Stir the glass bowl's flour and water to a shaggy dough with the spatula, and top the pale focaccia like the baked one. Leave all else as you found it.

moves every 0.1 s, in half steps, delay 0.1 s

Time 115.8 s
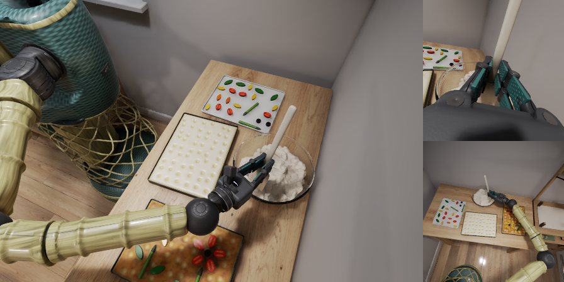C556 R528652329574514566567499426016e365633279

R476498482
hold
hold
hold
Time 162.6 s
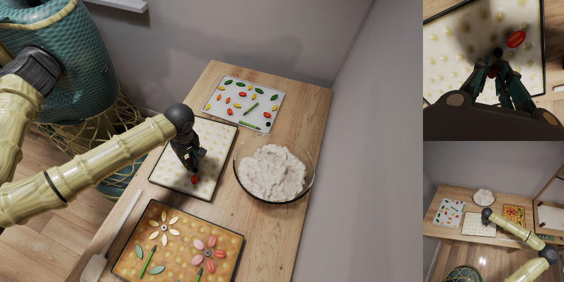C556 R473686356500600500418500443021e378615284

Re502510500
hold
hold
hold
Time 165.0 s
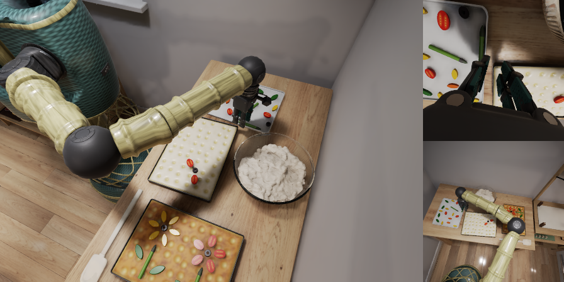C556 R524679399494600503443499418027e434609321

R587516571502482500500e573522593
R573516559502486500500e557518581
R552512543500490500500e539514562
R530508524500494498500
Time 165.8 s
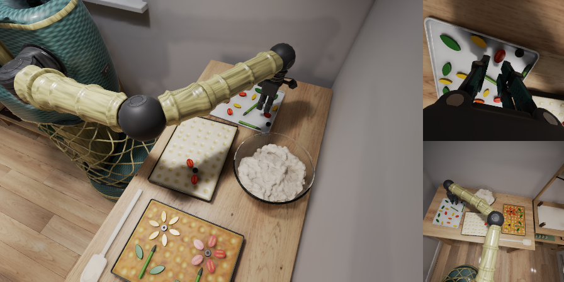C556 R547683418492600504457500410027e453615346

hold
hold
hold
R504508498500512500507
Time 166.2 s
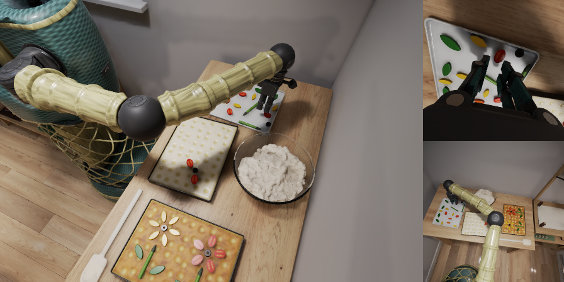C556 R547683418492600504457500410027e453615346

R506518496500524500500
R504526496500526500500
R504530496500522500500
R502532498500512500500e502518498
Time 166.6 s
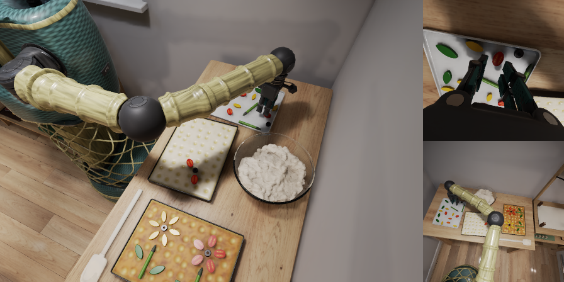C556 R548688417493600505443500418034e453616346

R500530500500504500500e502520498
R500518500
hold
hold
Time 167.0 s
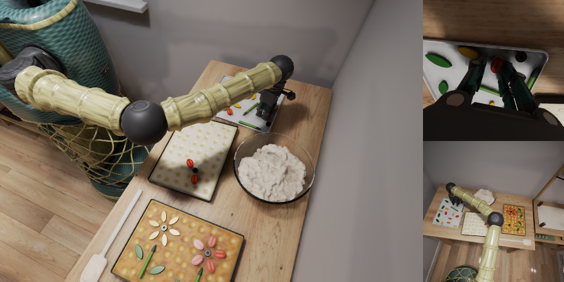C556 R548693416493600505440500420034e453619346

hold
hold
hold
R498500502500500500486
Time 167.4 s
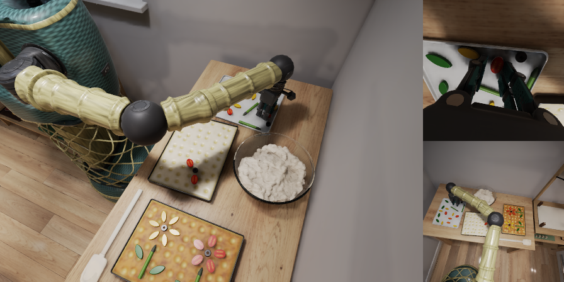C556 R548693416493600505440500420034e453619346

hold
hold
R500498500
R500490500
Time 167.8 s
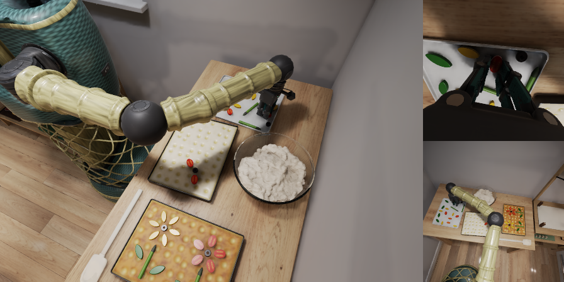C556 R548693416493600506440500420021e453619346

R500472500
R500448500
R500420502e494468500
R498398502e494460502
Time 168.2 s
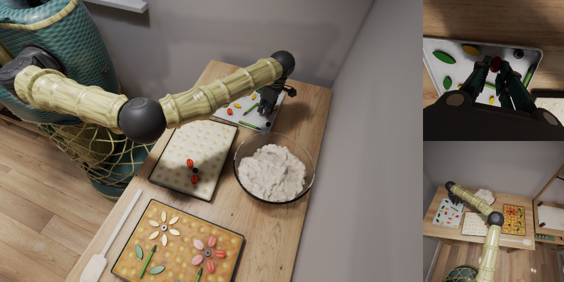C556 R548684416493600506440500420021e453613346

R498388500e492448506
R492398492500508500500e486446498
R480432476500528500500e476462474
R468466458500546502500e463474452
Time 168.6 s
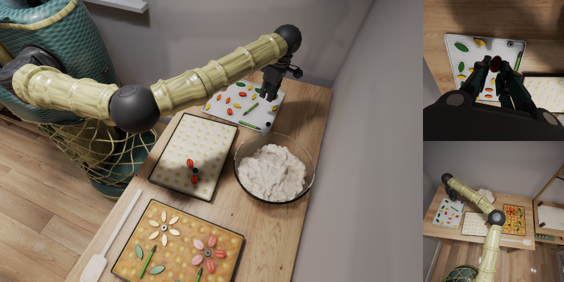C556 R547664416493600506438500422021e451605346

R459490448500556502500e457484440
R459498450500558500500e453488438
R459500450500558500500e453490440
R457498450500558500500e451488443
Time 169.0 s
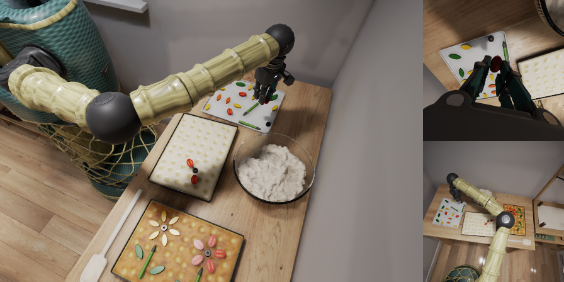C556 R538660405497600508410500456021e439600331

R457500448502558500500
R457500448502558502500
R459498448500558502500e449488453
R459498452500558502500e450490455
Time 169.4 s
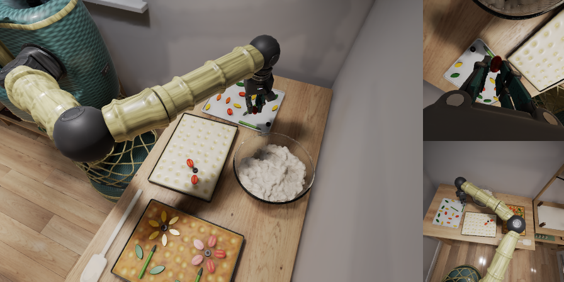C556 R529660393500600509400500500021e428597319

R459500450500558500500e450490457
R457500448500558500500e448488459
R459500450500558500500e448490461
R459498450500558502500e448492463
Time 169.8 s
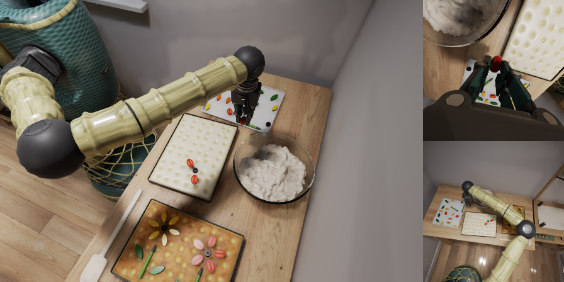C556 R520660381505600508410501543021e416594309

R459498450500558502500e448494465
R459500450500558500500
R457500450500558500500
R457498450500558502500
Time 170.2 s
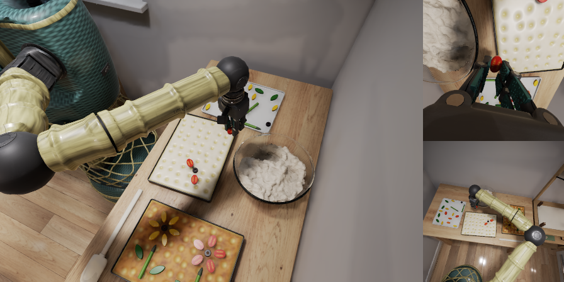C556 R511660370508600505437501578021e404593301

R457498450500558502500e448500471
R459500450500558500500
R459500448500558500500
R459498450500558500500
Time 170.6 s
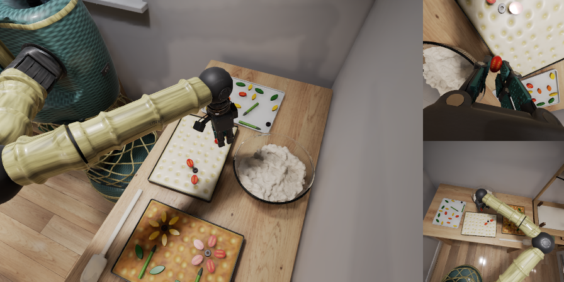C556 R502660359509600502477500597021e392592295

R457498450500556502500e450506477
R459508450500556502500e454514476
R464532454500552500500e460518478
R472554466500540500500e472522482
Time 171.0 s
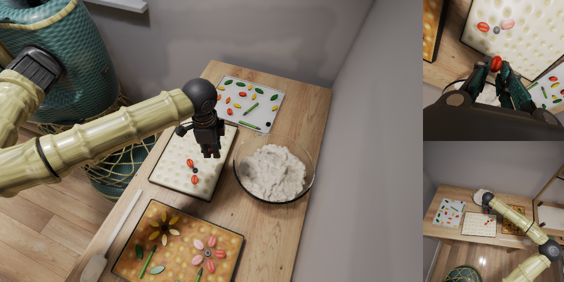C556 R494660349509600499515500599021e384594291

R486578484500520500500e494530488
R498586496500506500500
R500568500
R498542502
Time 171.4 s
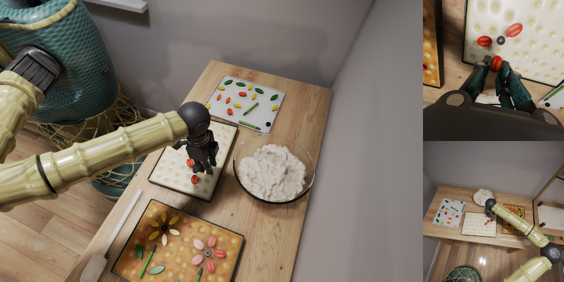C556 R490676344509600497534500594021e381599288

hold
R500502502
hold
hold
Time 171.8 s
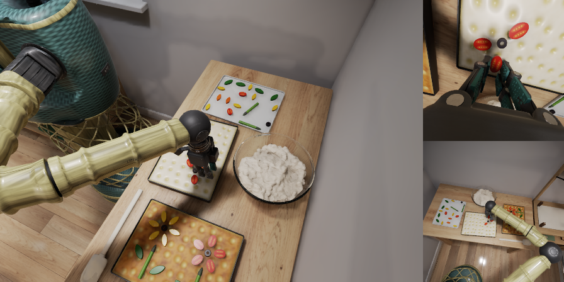C556 R490681344509600497534500594021e381600288

hold
hold
R500510502
R500522502
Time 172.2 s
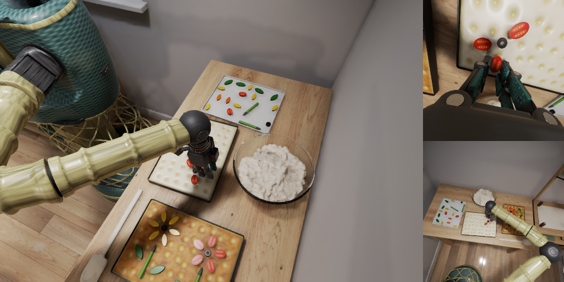C556 R490682344509600497533500594021e382601288

R500528500
R500524500e506510500
R500512502e502510498
R500502502
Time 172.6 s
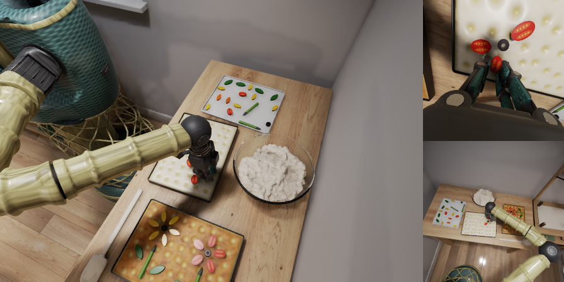C556 R490687344509600497533500594021e383603288

hold
hold
hold
R500500502500500500506
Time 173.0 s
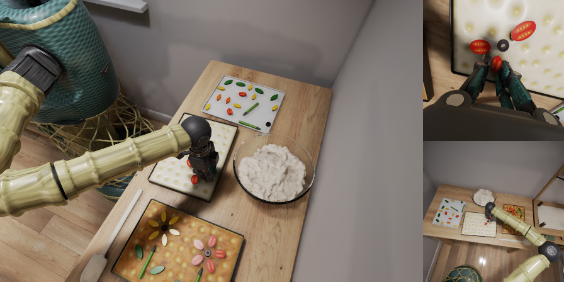C556 R490687344509600497533500594021e383603288

hold
hold
hold
R498496500
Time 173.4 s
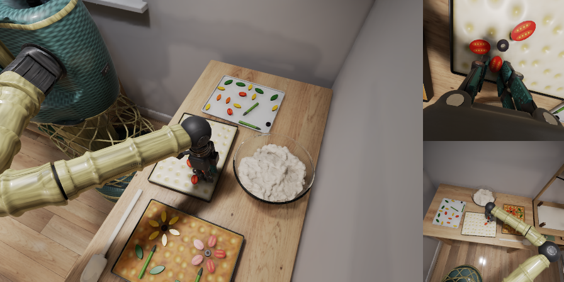C556 R490687344509600497533499594027e383603288

R500480500
R502462506
R518460536500488502500
R535468572500472502500e558478529
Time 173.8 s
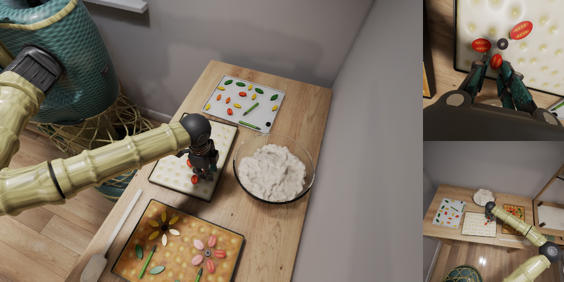C556 R490682345509600498532499595027e384599290

R551482597498462504500e582480541
R557492607498460504500e597482553
R557496611500458502500e597484559
R557498611500456502500e593488561
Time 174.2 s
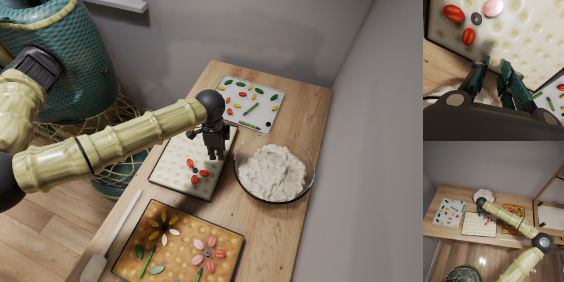C556 R500679363507600499508501600027e399596297

R557498611500456502500e593494565
R557500609500458502500e589498569
R557500609500458502500e585500573
R557498611500458502500e583504577
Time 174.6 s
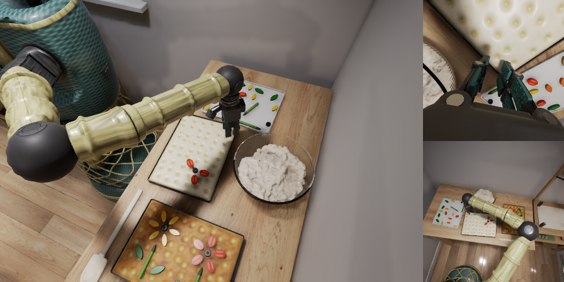C556 R514679391504600501471501596027e425594317

R557500611500458502500e581508581
R557504609500458502500e577512585
R557510607498456500500e575518589
R557512607498458500500e571522591
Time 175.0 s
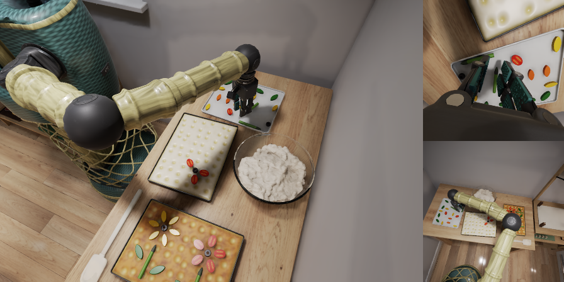C556 R525679412501600501445500584027e438596331

R553516601498460500500e565524591
R547518591500464500500e553524583
R535516570500474500500e539520566
R524510546500482500500e524514546
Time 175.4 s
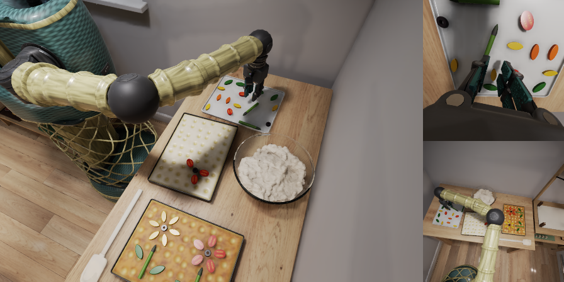C556 R537683435500600500422500563027e453601352

R512504522500490498500e512508522
R504500506
hold
hold
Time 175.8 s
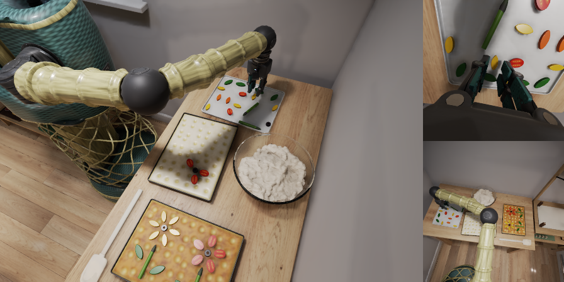C556 R540684441500600500417500556027e456603358

hold
hold
R500500498
hold
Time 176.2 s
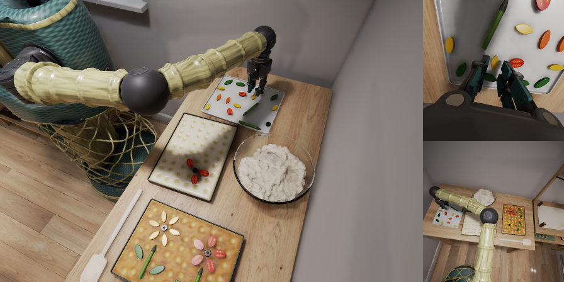C556 R540684441500600500417500556027e456603358

hold
hold
hold
hold
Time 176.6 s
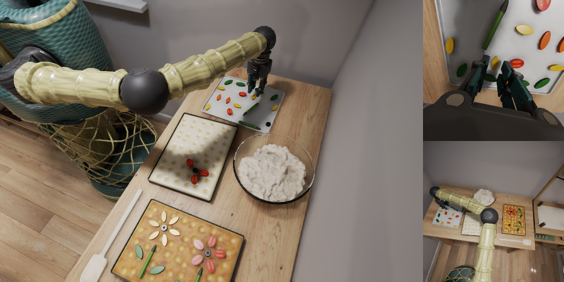C556 R540684441500600500417500556027e456603358

hold
R502504506512494494496
R504510510524490486500
R506518510528488482500
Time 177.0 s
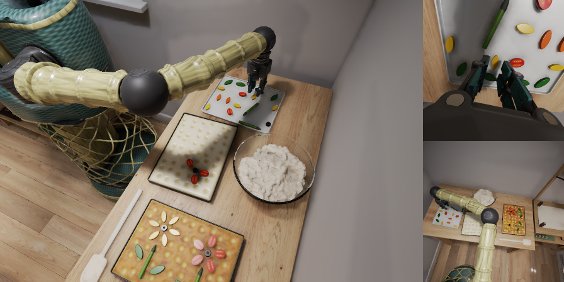C556 R540684442502600504416500555027e455604356

R506526510528486482500e481550442
R504530508520490488500
R502530502
R500516502
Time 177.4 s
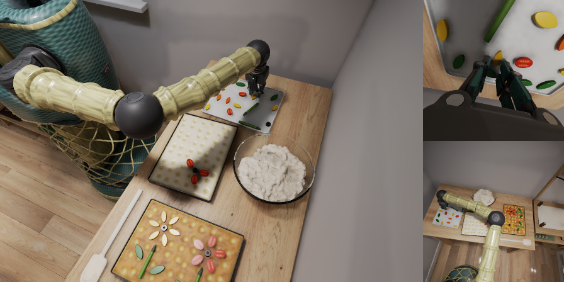C556 R541690444513597523412500547023e452613345

R498510502
hold
hold
hold
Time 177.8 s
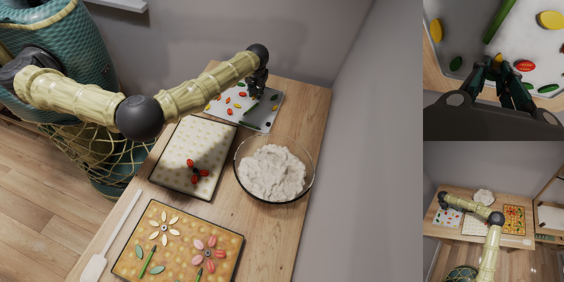C556 R541692444513596523412500547023e452613345

R500500502500500500491
hold
hold
R500500500
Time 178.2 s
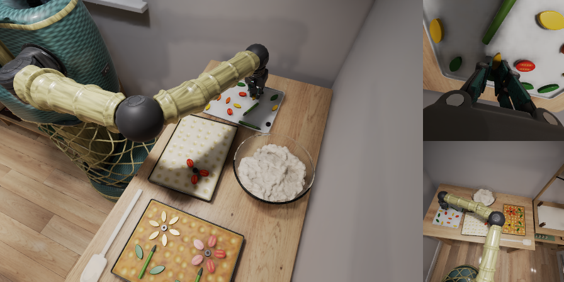C556 R541692444513596523412500547016e452613345

hold
R500488500
R500466500
R488450486500506500500e484476480
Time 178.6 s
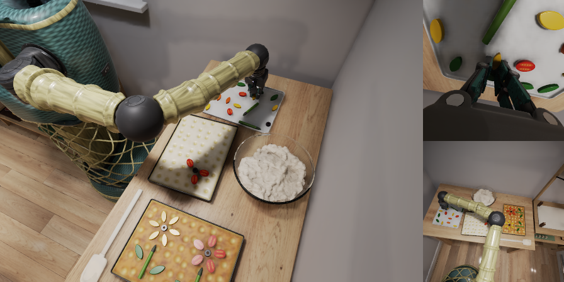C556 R541691444513596523412500547016e452613345

R466444462500516500500e466466454
R445456433502528500500e447462431
R429474415502536500500e429464413
R421488407500538500500e421468411
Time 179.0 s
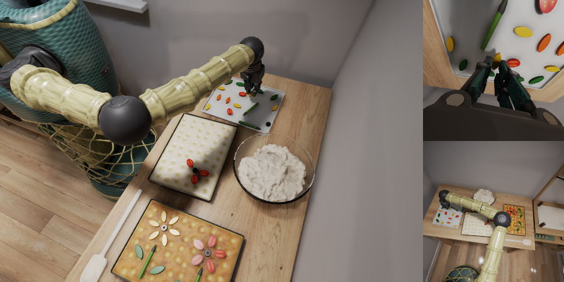C556 R533680433517596522420500560016e441604331

R417494403500540502500e417472415
R417496403500540502500e413478417
R417500403500540502500e411486421
R417504403500542502500e409490427
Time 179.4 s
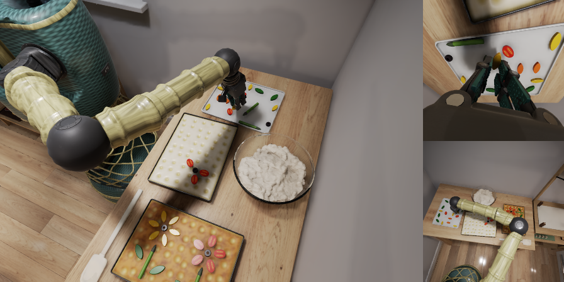C556 R517678415522596517439500579016e427600316

R419504403500542502500e407496431
R421506407498538502500e409502437
R425508413498536502500e413506445
R441510431500530502500e428508457
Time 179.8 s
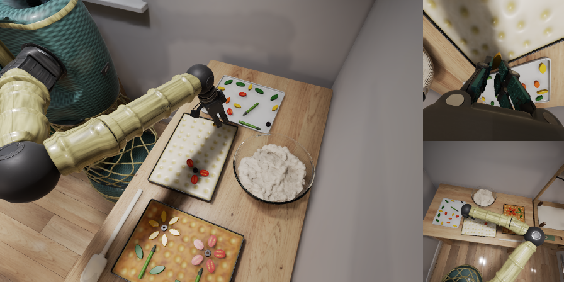C556 R497679391526596509468500595016e401599297

R459508450500522502500e448508471
R478504472498512502500
R492500490498504502500
hold
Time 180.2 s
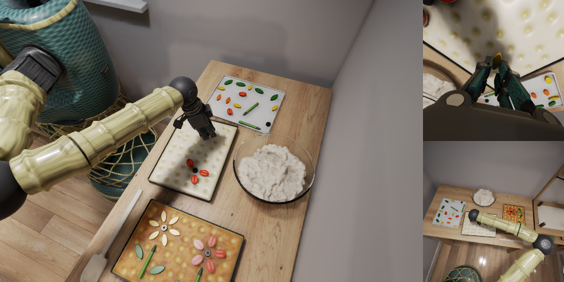C556 R490681382527596505482500598016e394600293

hold
hold
hold
hold
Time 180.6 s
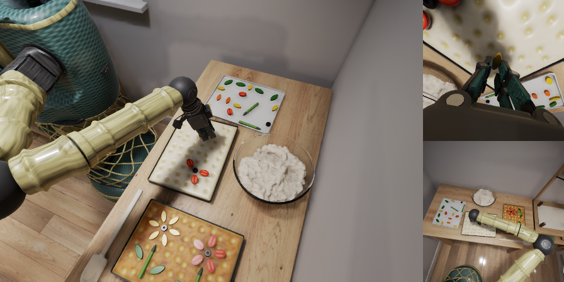C556 R489681382526596505482500598016e393600293

R500512502
R500524502
R500528500
R500522500
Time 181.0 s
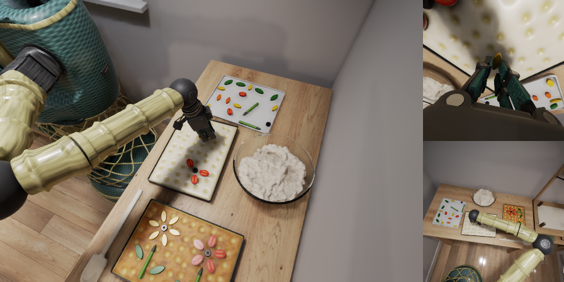C556 R489683382526596505482500598016e394601293

R498512502
hold
hold
hold
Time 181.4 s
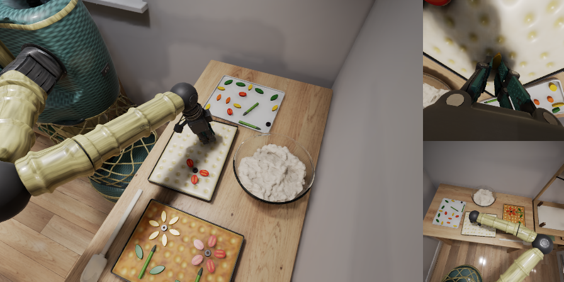C556 R489686382526596505482500598016e395602293

hold
R500500500500500500506
hold
hold
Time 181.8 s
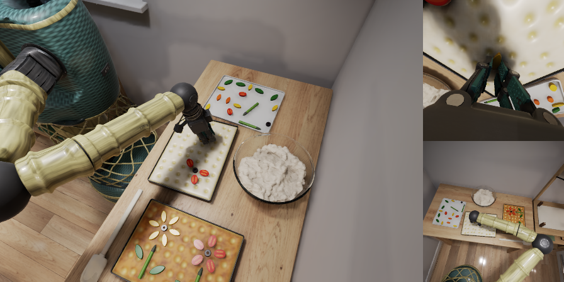C556 R489687382526596505482500598022e395602293

hold
R500494502
R502476502e496496498
R506462504500492500500e498492502
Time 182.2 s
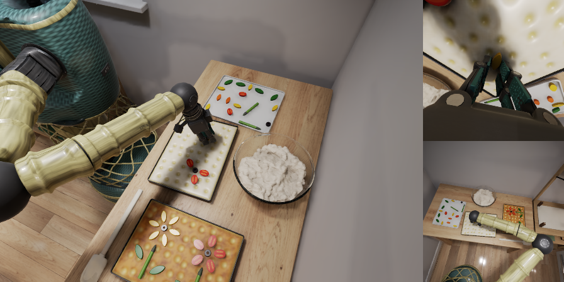C556 R489686382526596505482500598022e395602293

R520464510498474502500e510490508
R536474516496456504500e528494516
R544488522496446506500e538500520
R544496522496444506500e544504524
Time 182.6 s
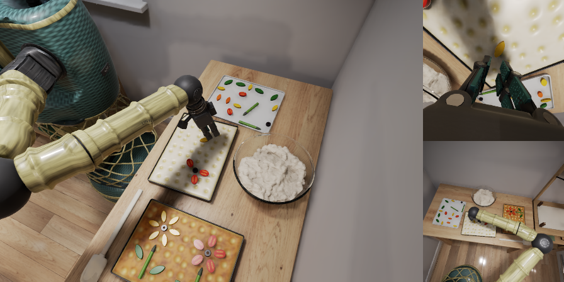C556 R494679383524597508464501593022e397600295

R544500520496444506500e546508524
R546498520496444504500e546504526
R544502522496444502500e548510527
R544500522494444502500e548510529
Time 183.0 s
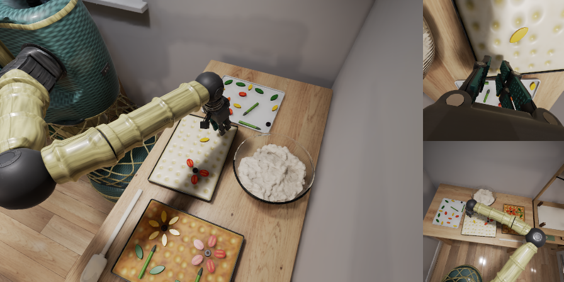C556 R505679388513598514425501566022e410602302

R544500520494444502500e550508533
R544498520494444500500e548504535
R544500520494444500500e548508535
R544500520494444500500e548510537
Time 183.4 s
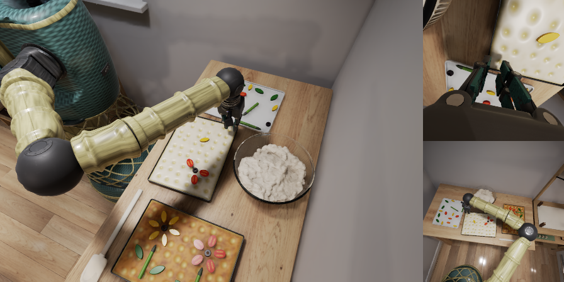C556 R515679393505599514404501528022e421604310

R544500520492444500500e548506541
R544502520492444498500e546508542
R544502520494444498500e544508542
R544504520494444498500e544514542
